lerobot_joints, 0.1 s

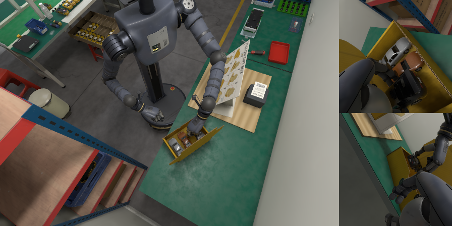R joints -26 19 12 135 47 -63 -50, 373 -231 864, 36 -3 -93, 62 75 22, 25, tips 15 27 124, 23 67 125, 6 67 125, -10 40 66, -21 40 59. L joints 62 5 -69 68 66 -63 -43, 582 -96 890, 24 10 -97, 3 99 11, 46, tips 15 -14 124, 24 -75 125, 6 -75 125, -10 -42 56, -22 -42 51. Torso joints 726. Base. Camera 759 -352 1815, -36 20 -91, 59 80 -6
{"right_j1.pos": -26.3, "right_j2.pos": 18.9, "right_j3.pos": 11.8, "right_j4.pos": 135.3, "right_j5.pos": 47.3, "right_j6.pos": -62.9, "right_j7.pos": -50.1, "right_grip.pos": 26, "right_thumb_x.pos": 14.6, "right_thumb_y.pos": 26.9, "right_thumb_z.pos": 124.0, "right_index_x.pos": 23.2, "right_index_y.pos": 67.2, "right_index_z.pos": 125.5, "right_middle_x.pos": 6.1, "right_middle_y.pos": 67.1, "right_middle_z.pos": 125.5, "right_ring_x.pos": -10.2, "right_ring_y.pos": 40.1, "right_ring_z.pos": 66.1, "right_little_x.pos": -21.3, "right_little_y.pos": 39.5, "right_little_z.pos": 59.5, "left_j1.pos": 62.0, "left_j2.pos": 5.2, "left_j3.pos": -68.7, "left_j4.pos": 68.1, "left_j5.pos": 66.5, "left_j6.pos": -62.8, "left_j7.pos": -42.5, "left_grip.pos": 48, "left_thumb_x.pos": 15.0, "left_thumb_y.pos": -14.4, "left_thumb_z.pos": 124.2, "left_index_x.pos": 24.0, "left_index_y.pos": -75.1, "left_index_z.pos": 125.4, "left_middle_x.pos": 6.0, "left_middle_y.pos": -75.4, "left_middle_z.pos": 124.8, "left_ring_x.pos": -10.5, "left_ring_y.pos": -42.4, "left_ring_z.pos": 56.1, "left_little_x.pos": -21.9, "left_little_y.pos": -41.7, "left_little_z.pos": 51.0, "t1.pos": 726.0, "forward.pos": 0.0, "left.pos": 0.0, "turn_left.pos": 0.0}

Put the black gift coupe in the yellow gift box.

{"right_j1.pos": -26.3, "right_j2.pos": 19.0, "right_j3.pos": 11.8, "right_j4.pos": 135.3, "right_j5.pos": 47.4, "right_j6.pos": -62.9, "right_j7.pos": -50.1, "right_grip.pos": 26, "right_thumb_x.pos": 14.7, "right_thumb_y.pos": 26.8, "right_thumb_z.pos": 124.0, "right_index_x.pos": 23.2, "right_index_y.pos": 67.4, "right_index_z.pos": 125.5, "right_middle_x.pos": 5.3, "right_middle_y.pos": 67.1, "right_middle_z.pos": 125.4, "right_ring_x.pos": -10.3, "right_ring_y.pos": 40.0, "right_ring_z.pos": 66.1, "right_little_x.pos": -21.0, "right_little_y.pos": 39.5, "right_little_z.pos": 59.5, "left_j1.pos": 61.6, "left_j2.pos": 5.3, "left_j3.pos": -68.8, "left_j4.pos": 68.0, "left_j5.pos": 66.2, "left_j6.pos": -62.2, "left_j7.pos": -42.8, "left_grip.pos": 32, "left_thumb_x.pos": 17.2, "left_thumb_y.pos": -43.5, "left_thumb_z.pos": 117.3, "left_index_x.pos": 21.6, "left_index_y.pos": -58.0, "left_index_z.pos": 121.6, "left_middle_x.pos": 6.1, "left_middle_y.pos": -61.1, "left_middle_z.pos": 120.7, "left_ring_x.pos": -10.7, "left_ring_y.pos": -42.6, "left_ring_z.pos": 55.9, "left_little_x.pos": -21.2, "left_little_y.pos": -40.9, "left_little_z.pos": 51.8, "t1.pos": 726.0, "forward.pos": 0.0, "left.pos": 0.0, "turn_left.pos": 0.0}
